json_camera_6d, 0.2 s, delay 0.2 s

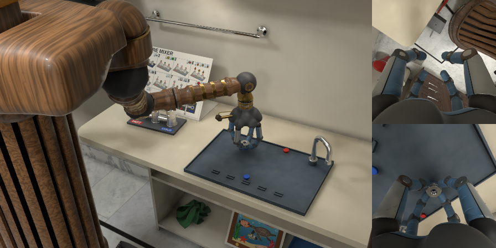R 244 80 1720, 6 84 54, 56 -48 67, 35, tips 0 -28 178, 27 1 178, 0 27 178, -28 -1 179. L -482 -106 1683, 6 84 54, 77 30 -56, 60, tips 0 40 179, 39 0 179, 0 -40 179, -40 0 179. Base. Camera 1067, -6 -84 -54
{"right": {"position": [0.244, 0.080, 1.720], "rotation": [-0.823, -0.263, 0.503, 0.564, -0.480, 0.672], "gripper": 0.035, "thumb": [0.000, -0.028, 0.178], "index": [0.027, 0.001, 0.178], "middle": [0.000, 0.027, 0.178], "ring": [-0.028, -0.001, 0.179]}, "left": {"position": [-0.482, -0.106, 1.683], "rotation": [0.631, -0.456, 0.628, 0.773, 0.304, -0.557], "gripper": 0.060, "thumb": [0.000, 0.040, 0.179], "index": [0.039, 0.000, 0.179], "middle": [0.000, -0.040, 0.179], "ring": [-0.040, 0.000, 0.179]}, "base": [0.000, 0.000, 0.000]}

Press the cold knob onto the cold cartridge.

{"right": {"position": [0.171, 0.031, 1.753], "rotation": [-0.828, -0.258, 0.498, 0.557, -0.481, 0.677], "gripper": 0.020, "thumb": [0.000, -0.005, 0.165], "index": [-0.006, 0.000, 0.158], "middle": [0.000, -0.007, 0.157], "ring": [0.007, 0.001, 0.157]}, "left": {"position": [-0.482, -0.106, 1.683], "rotation": [0.631, -0.456, 0.627, 0.773, 0.303, -0.557], "gripper": 0.060, "thumb": [0.000, 0.040, 0.179], "index": [0.040, 0.000, 0.179], "middle": [0.000, -0.040, 0.179], "ring": [-0.040, 0.000, 0.179]}, "base": [0.000, 0.000, 0.000]}
